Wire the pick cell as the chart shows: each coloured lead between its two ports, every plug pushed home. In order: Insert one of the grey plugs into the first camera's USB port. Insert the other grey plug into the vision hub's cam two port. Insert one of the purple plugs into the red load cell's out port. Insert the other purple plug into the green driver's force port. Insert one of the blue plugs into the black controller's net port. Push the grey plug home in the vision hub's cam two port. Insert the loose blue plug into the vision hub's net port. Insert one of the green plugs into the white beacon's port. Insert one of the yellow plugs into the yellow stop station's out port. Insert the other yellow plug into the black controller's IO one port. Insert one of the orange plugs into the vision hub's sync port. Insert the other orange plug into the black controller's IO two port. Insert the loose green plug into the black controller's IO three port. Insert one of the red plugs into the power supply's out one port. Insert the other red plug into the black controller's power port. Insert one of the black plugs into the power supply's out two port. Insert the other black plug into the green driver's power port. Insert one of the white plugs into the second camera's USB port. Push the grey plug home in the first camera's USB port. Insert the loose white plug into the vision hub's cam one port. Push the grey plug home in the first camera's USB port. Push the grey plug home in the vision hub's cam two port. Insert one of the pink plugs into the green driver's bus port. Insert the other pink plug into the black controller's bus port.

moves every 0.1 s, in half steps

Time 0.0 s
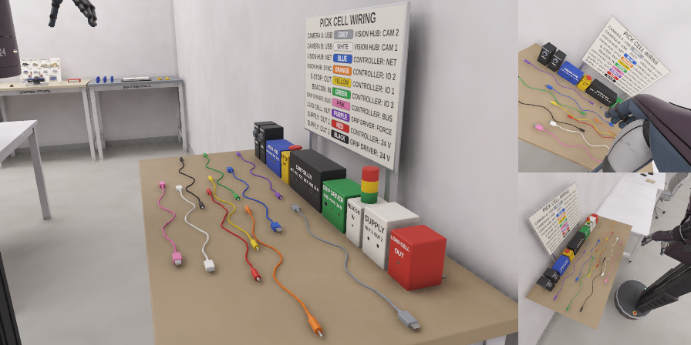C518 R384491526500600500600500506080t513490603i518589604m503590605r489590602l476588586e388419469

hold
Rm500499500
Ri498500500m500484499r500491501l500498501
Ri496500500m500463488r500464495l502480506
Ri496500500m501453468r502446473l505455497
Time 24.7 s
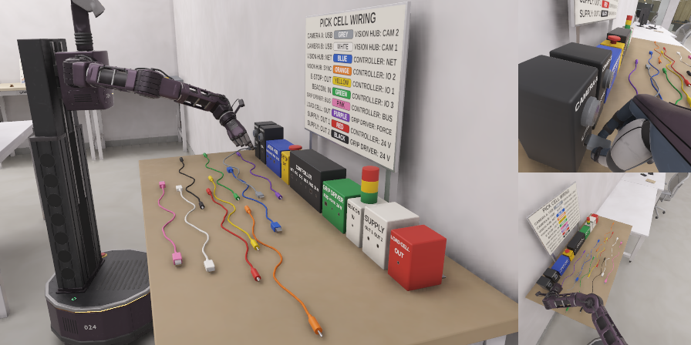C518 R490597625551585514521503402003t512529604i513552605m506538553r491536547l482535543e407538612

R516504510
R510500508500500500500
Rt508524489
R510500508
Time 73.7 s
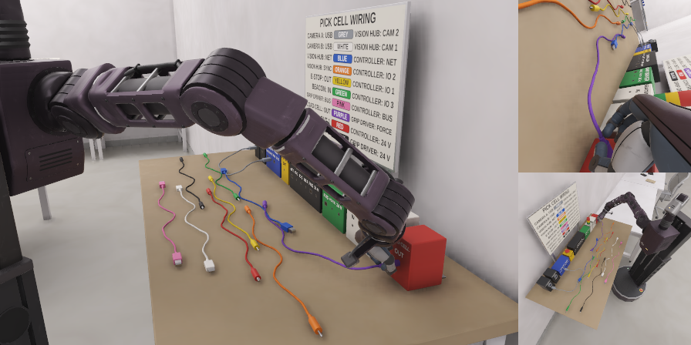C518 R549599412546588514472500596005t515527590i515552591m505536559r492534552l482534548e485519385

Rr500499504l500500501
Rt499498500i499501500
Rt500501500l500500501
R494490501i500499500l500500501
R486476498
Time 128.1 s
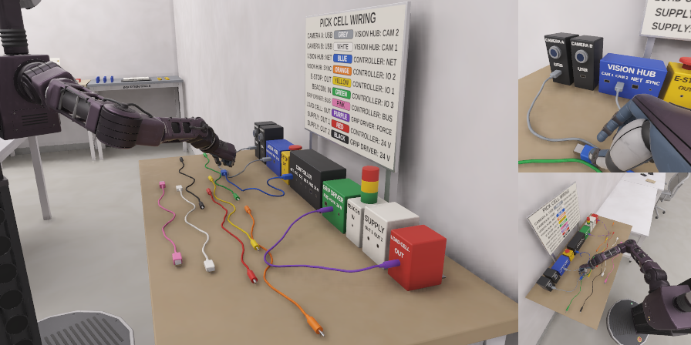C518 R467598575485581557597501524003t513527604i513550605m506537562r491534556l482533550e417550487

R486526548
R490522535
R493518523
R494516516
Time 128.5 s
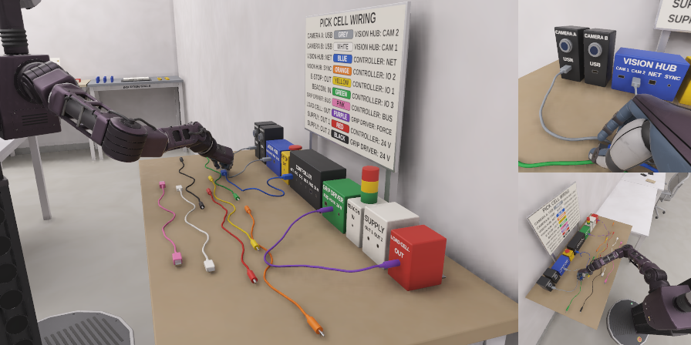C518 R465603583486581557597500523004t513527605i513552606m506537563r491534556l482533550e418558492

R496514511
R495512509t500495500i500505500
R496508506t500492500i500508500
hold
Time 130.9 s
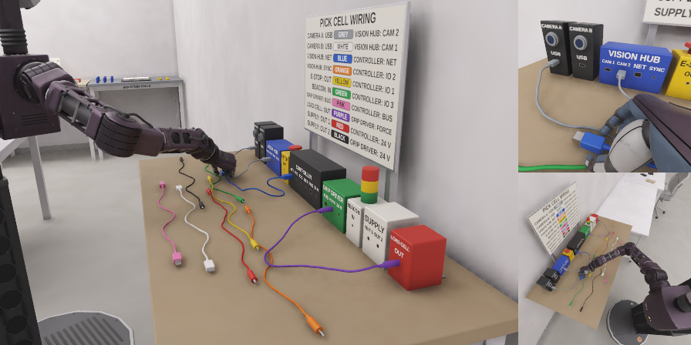C518 R468605574486581557597500523016t514519604i513560605m506537563r491534556l482533550e416554488

Ri500496500
Rt498505500i500495500
Rt497505500i500494500
Rt497506500i500495500
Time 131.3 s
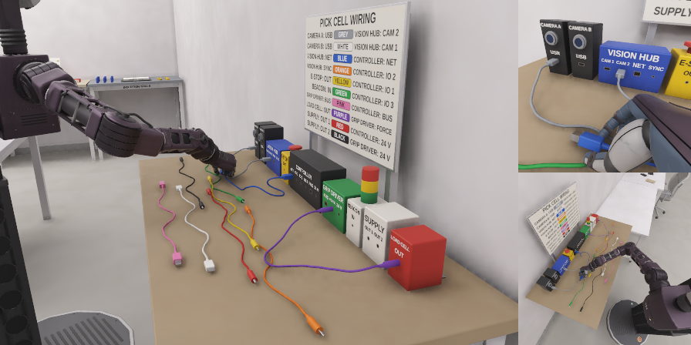C518 R467605574486581557597500523011t516521605i513553606m506537563r491534556l482533550e416554488

R500504504t496502499i500495500
Rt497501499i501494500
Rt497508498i501495498
Rt498514497i502491496m500500497r500500498l500500498
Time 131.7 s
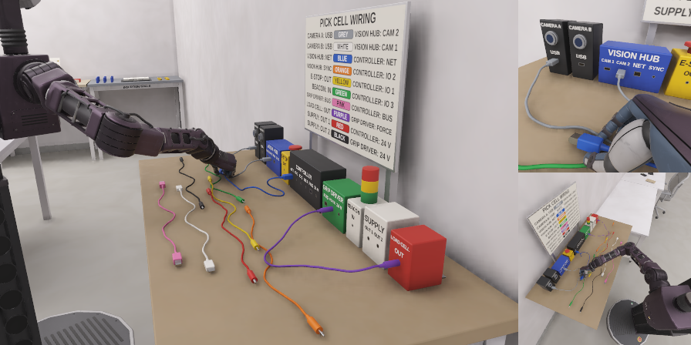C518 R468605574486581557597500523009t516520605i514548605m506537562r491534556l482533550e416554488

Rt498519495i502488494l501500498
Ri502489496r500500497
Rm500500497l501501498
Rr500500498
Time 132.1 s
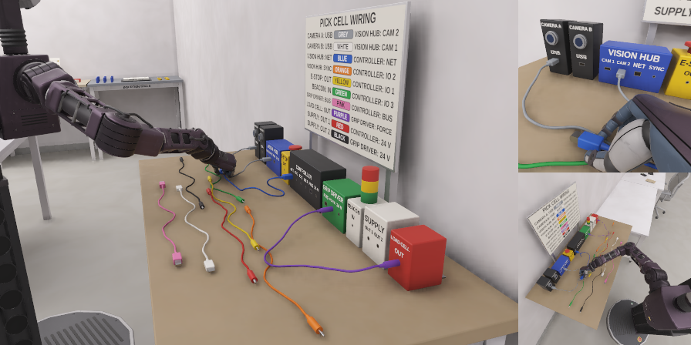C518 R467605574486581557597500523007t516522605i514548605m506537559r491534553l482533547e416554488

Rm500500497r500500498l500500498
Rm500500497r500500498l500500498
Rt498519495i501486495r500500498
R501494502t499520494i502485494m500500498r500500498l500500498
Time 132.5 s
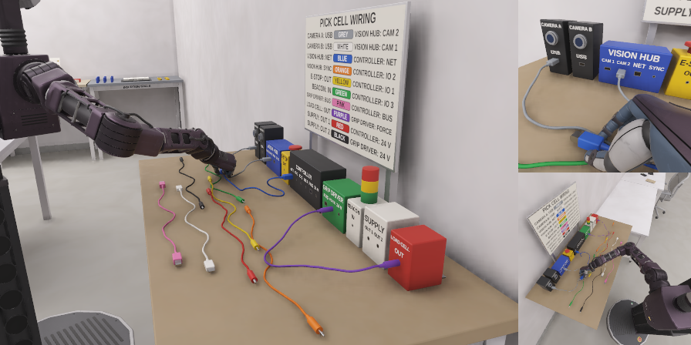C518 R467605574486581557597500523007t516523605i513548605m506537555r492533550l482534545e416554488

R500484500t499521493m500500498r500501498l500501498
R502472495i503484493r500501498
R502464490t499515496i501488496m500501498
R501466488t500510498i500493498r500501499l500501499
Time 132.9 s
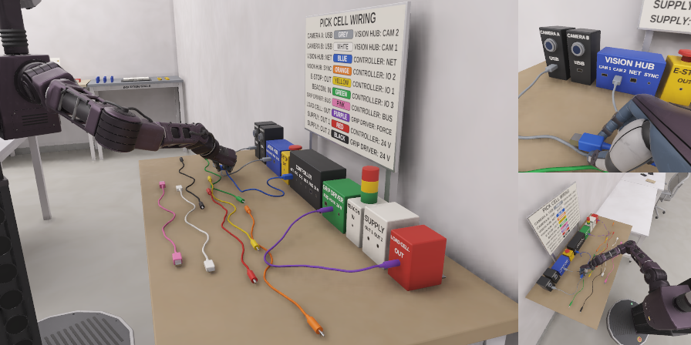C518 R468600572486581557597500523007t513524605i513549605m506538553r492534548l482534544e417551486

R500474491
R500486496r500501499
Ri501491497m500500501
hold
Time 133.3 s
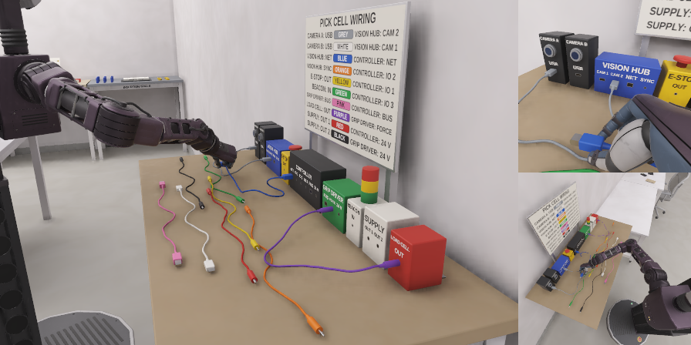C518 R468598571486581557597500523007t512524605i513550606m506538553r492535547l482535543e417548485

hold
R503504512
R511510526
R520518539
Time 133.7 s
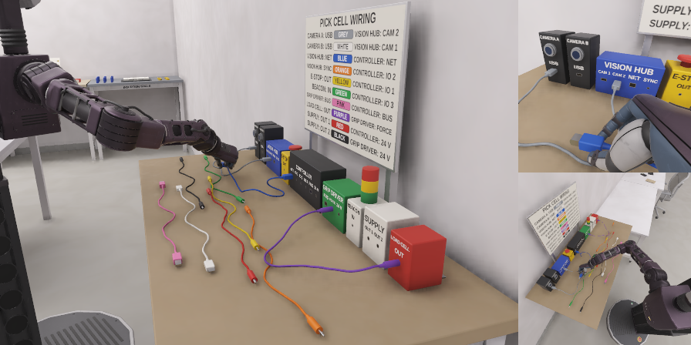C518 R470599574486581557597500523007t512524605i513550606m506538554r492535547l482535543e417550487

R524520548
R522518543
R515514533t501512496i502490496r500501500
R508510518t501510497i502492497
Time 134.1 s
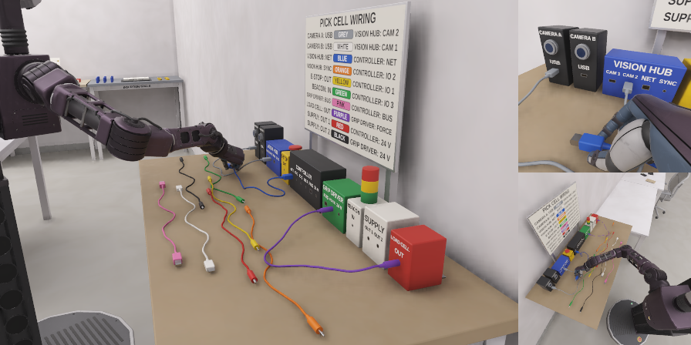C518 R474603581486581557597500523007t512524605i513549605m506538554r492536547l482535543e419558495

R501512508
R499512503i501491497
R498512501
Rt501507498i500495498m500500501r500500501l501499502
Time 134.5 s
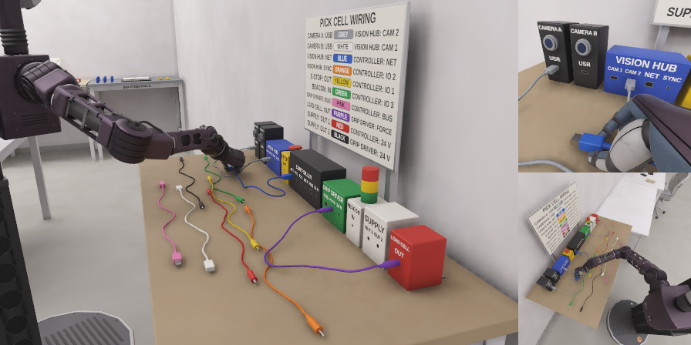C518 R474605582486581557597500523007t512524605i513550605m506538554r492536547l482535543e419560496

Rt501502499i500502499m500500503r500499502l500499503
Rt500498500i499507500m500499505r500498507l500499504
Rt500497500i500507500m499499507
Ri500506500
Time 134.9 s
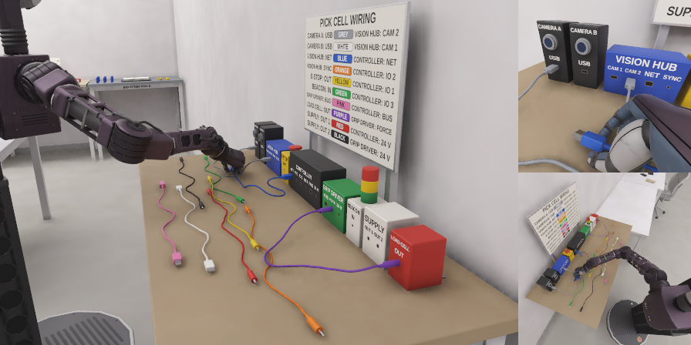C518 R474605582486581557597500523012t513522604i513556605m505537560r492534554l482534547e419560496

Ri500502500m500499503r500500502l500500501
Rm500500501r500500502l500500501
Rm500500501l500500501
Rl501499502
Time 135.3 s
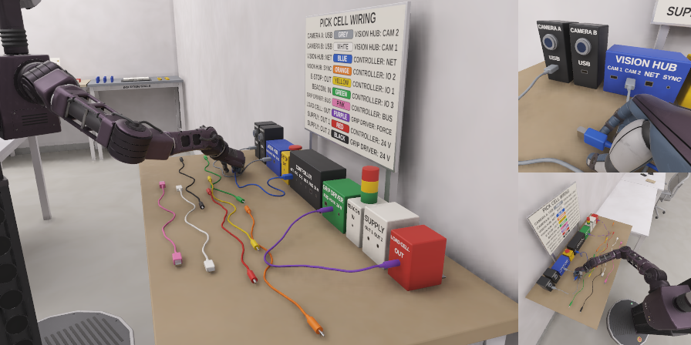C518 R474605582486581557597500523013t513521604i513558605m505537562r492534556l481534548e419560496

Ri500499500l501499502
hold
hold
hold
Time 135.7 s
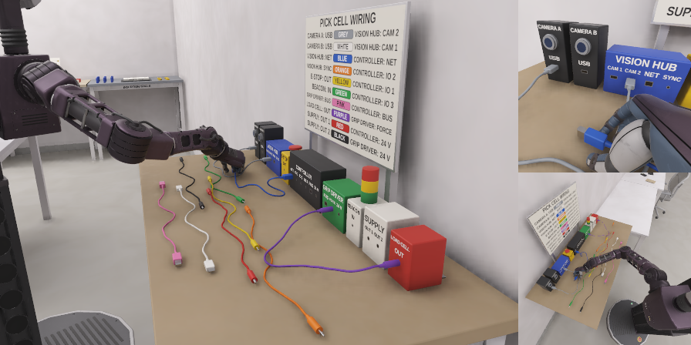C518 R474605582486581557597500523013t513521604i513557605m505537562r492534556l482533550e419560496

hold
hold
R501500502t500493500i500507500
R503498503
R506498504
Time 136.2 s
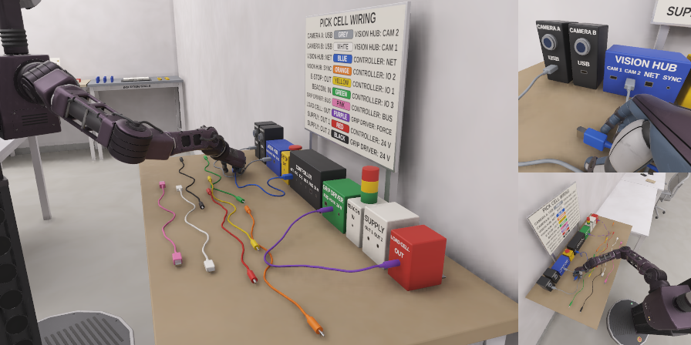C518 R475605582486581557597500523021t513516604i513563605m505537562r492534556l482533550e419560497

R506498504t500497500
R504498505r500500499
R503498503
hold
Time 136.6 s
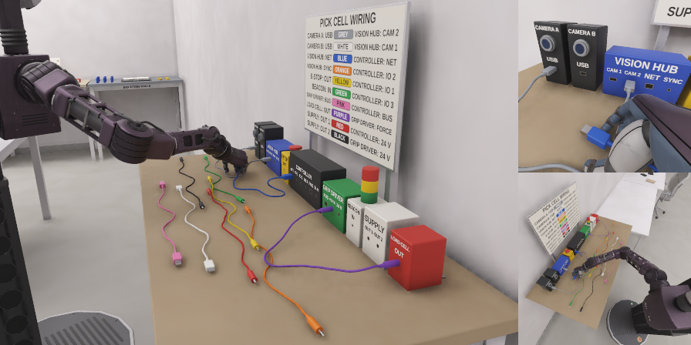C518 R476605582486581557597500523024t513514604i513564605m505537562r492534555l482533550e420560498

hold
hold
R503500501500510500500t500505500i500496500
R504500500500522500500
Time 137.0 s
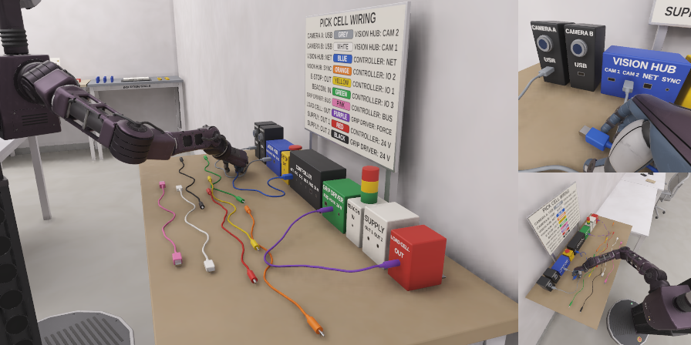C518 R477605582488581558598500519021t513516605i513562605m505537562r492534555l482533550e420561498

R506500499500528500500t500505500i500496500
R506500499500528500500
R504504498500520500500t500507499i500493499m500500498r500500499l500500499
R500504500t500502500i500498500m501500500r500500501l500500501
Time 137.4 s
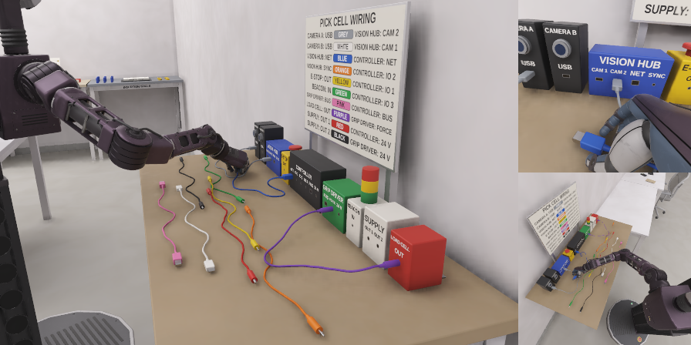C518 R478605582497581559600500504013t513521604i513557605m505537561r492534555l482533549e418564499

R498504501t500507499i500494499m500500499r500500499l500500499
Rt499498500i499502500m500500501r500500501l500500501
Rt499503500i500497500
Ri500498501
hold
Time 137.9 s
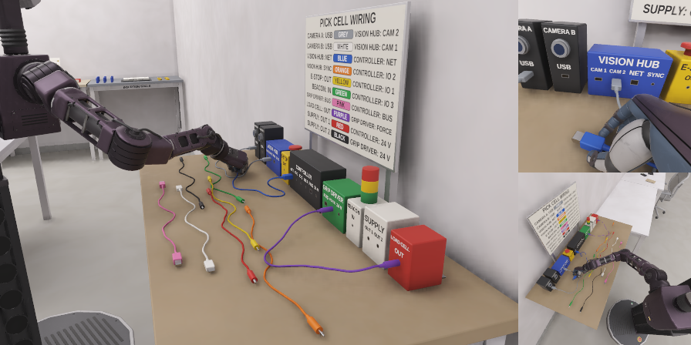C518 R478605582498581559600500503009t514524604i513555605m505536562r492534556l482533550e418565499

Rt499504500i500496500
Rt499504500i500495500
Rt499504500i500494500
Ri500496499
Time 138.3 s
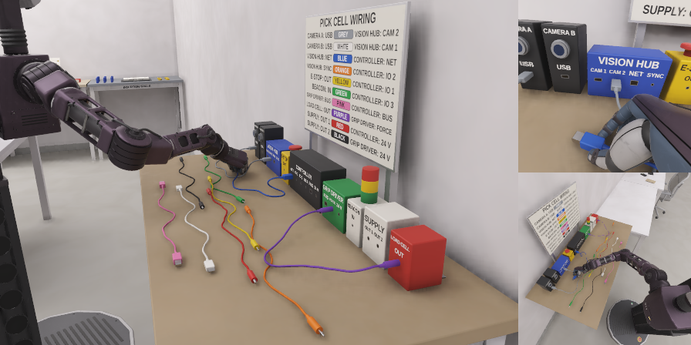C518 R478605582498581559600500503006t513526605i513553606m505536562r492534556l482533550e418565499

Rt500509498i501490497m500500499r500500498l500500498
Rt501515495i503484494m500500497
Rt501516495r500500497l501500498
Rm500500497l501500498
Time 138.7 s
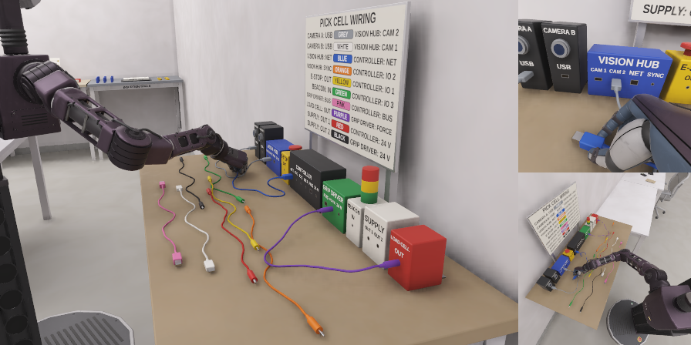C518 R478605582498581559600500503004t514527605i514551606m505537559r492534553l482533548e418565499

Rm500500497r500500498
Rr500500498l500500498
hold
Rm500500497r500500498l500500498
hold
R501488497t501522491i503478490r500500498l500501498
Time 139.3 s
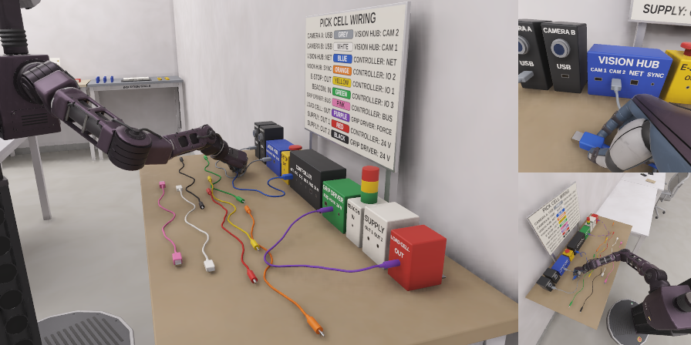C518 R478605582498581559600500503004t514527605i514551606m506537555r492534550l482533545e418565499

R508462488t503529486i505471485m500501498
R514440478t502527488i504474487r500501498e512456477
R516434473t502518494i503481493l500501499e511450475
R512448477t501514496i502485495
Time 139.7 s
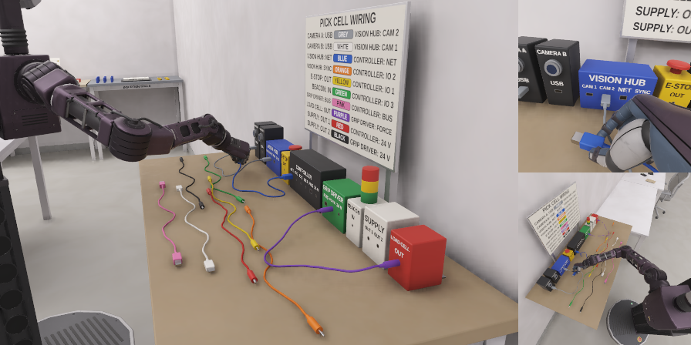C518 R481595578498581559600500503004t513528605i516551606m506538553r492534548l482534544e420559496

R508472488r499501499l500501499
Rt501515495
hold
hold
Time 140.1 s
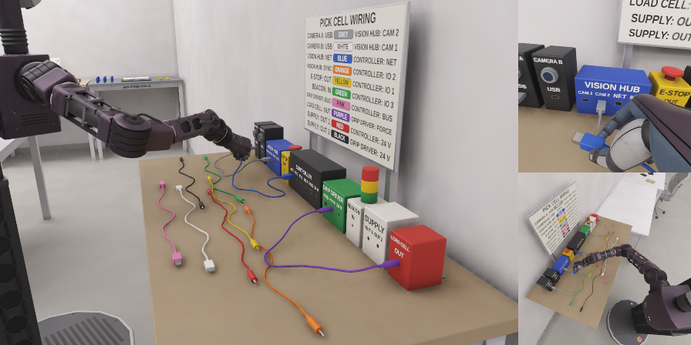C518 R482593577498581559600500504005t512527605i513551606m506538553r491535547l482535543e420556495

hold
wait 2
B501501499
R498498501500498500500 B501502498
B502504497
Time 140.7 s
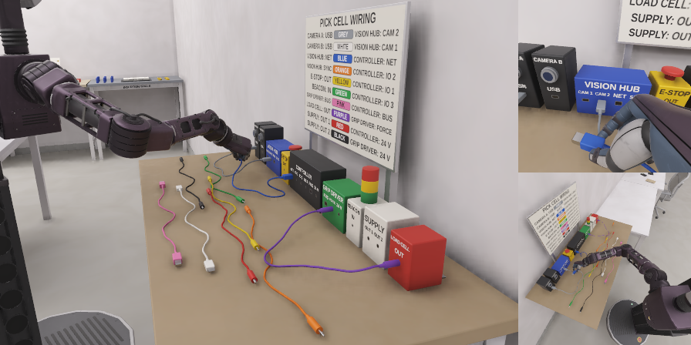C518 R482593577497581559600501504005t512527605i513551606m506538553r491535547l482535543e420556495

B502505496
R500500500500498500500 B502505495
B503506494
R502498499500496500500 B503507493
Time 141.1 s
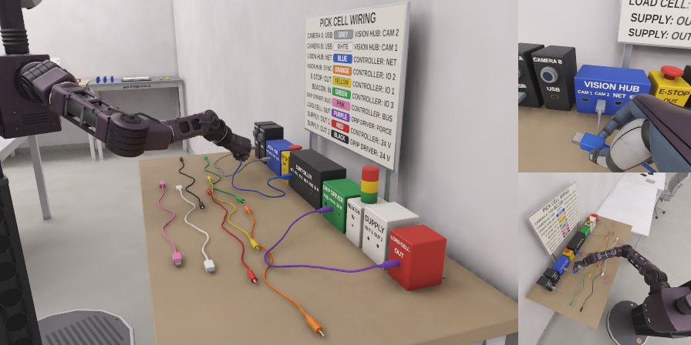C518 R482593576498581559600501503005t512527605i513551606m506538553r491535547l482535543e418556496

R501498502 B504508493
R501498502499496498500 B504508492
B505509491
R502500499500496500500 B505510490
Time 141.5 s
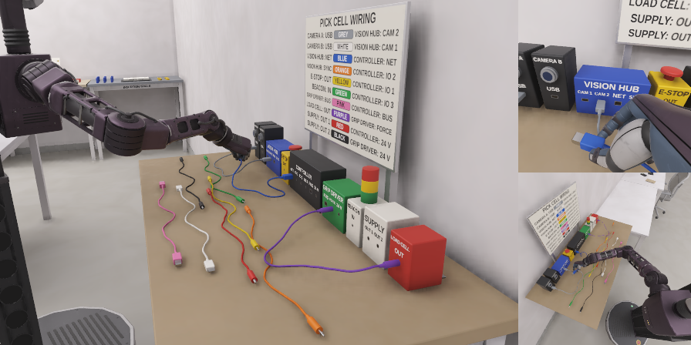C518 R482593576498581559600500503005t512527605i513551606m506538553r491535547l482535543e416555497

R502498499500496500500 B505511490
R503498501500494500500t500515495i503484494r500501499 B506512489
R501498502 B506513488
R503500501500494500500 B506513488
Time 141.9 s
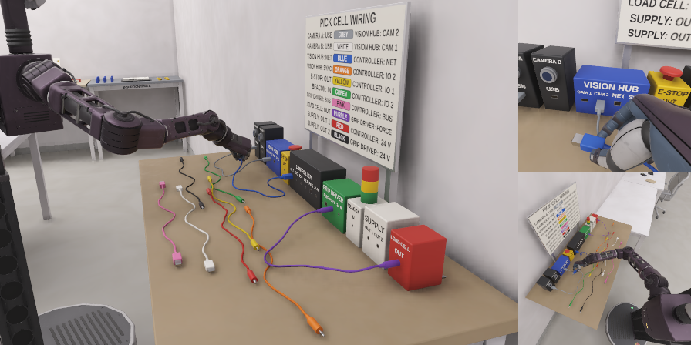C518 R482593576498581559600500503005t511527605i513551606m506538553r491536547l482535543e414555499

R503500501 B506514488
R502498499500494500500 B507514487
R502498499500494500500 B508515486
R504498500500494500500 B508515486
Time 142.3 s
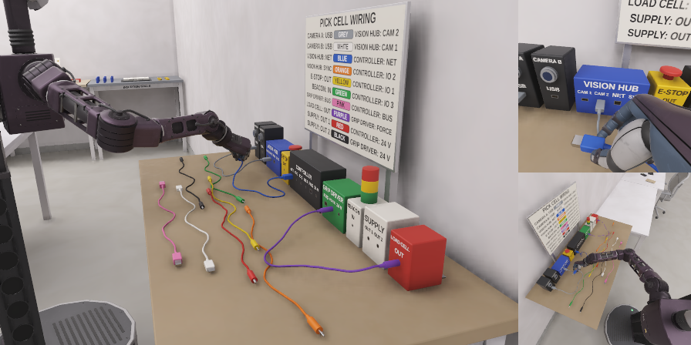C518 R482593576498581559600500503004t510527605i514551606m506538553r491536547l482535543e410555503

R504500500500494500500 B507515486
R503500501500494500500 B507515485
R502498499500494500500 B508516485
R502498499500494500500t503515495 B508517484
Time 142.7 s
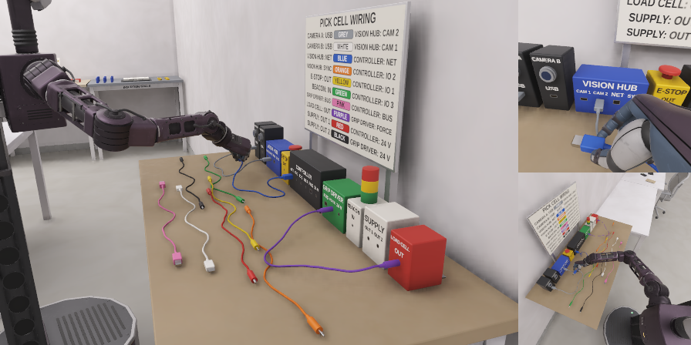C518 R481593576498581559600501503004t510527605i514551606m506538553r491536547l482535543e407555506

R504498500499494498500 B508517484
R504498500499494498500 B508516484
R504498500500494500500 B508516485
R504500498500494500500 B508516485
